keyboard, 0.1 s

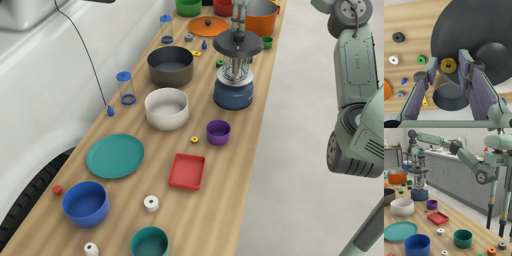R 162 568 1063, 0 100 0, -41 0 -91, 34. Base. Camera 847, -1 71 70, 100 1 0

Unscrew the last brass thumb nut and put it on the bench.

-
